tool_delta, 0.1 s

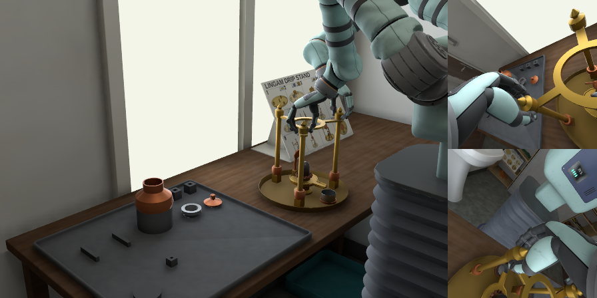R 348 449 1460, 0 100 0, 57 0 -82, 27, tips 13 19 105, 20 59 105, 6 59 105. L 219 451 1327, 1 100 -1, 100 -1 -6, 27, tips 12 -19 104, 20 -58 106, 6 -59 105. Base. Camera 698, 0 36 93, 100 0 0

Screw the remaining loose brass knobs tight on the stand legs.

R502500499500501482491t500505500i500495500m500495500 L503501497501501482492t500496500i500505500m500505500 B500500500
